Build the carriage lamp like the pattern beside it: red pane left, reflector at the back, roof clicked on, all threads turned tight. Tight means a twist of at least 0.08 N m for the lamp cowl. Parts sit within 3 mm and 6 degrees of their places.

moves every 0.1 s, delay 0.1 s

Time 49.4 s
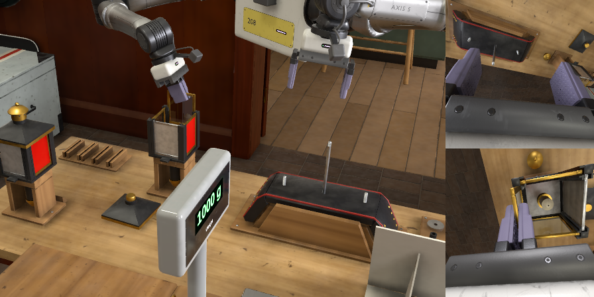C529 R474662601539591486466500406003e415620679 L547616519488599492402490519094e631583542

R500522500
R500516500
R500511500
R500505500
hold
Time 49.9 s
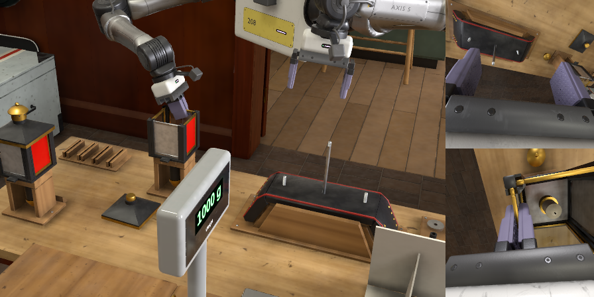C529 R474672601539591486466500406003e416625679 L547616519488599492402490519094e631583542

R500501500500500500500
hold
R500501500500500500540
R500501500500500500540
R500501501500500500540
R500501501500500500540
R500501500500500500537
hold
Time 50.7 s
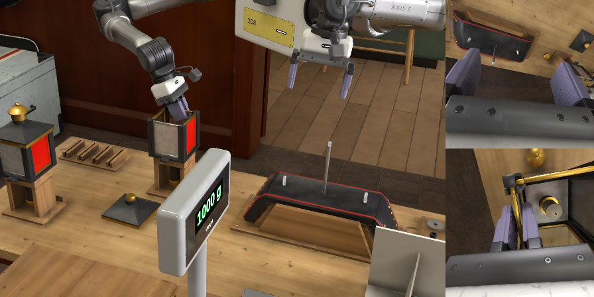C529 R474672601540591486466500406020e416625679 L547616519488599492402490519094e631583542

hold
hold
hold
hold
R500498500
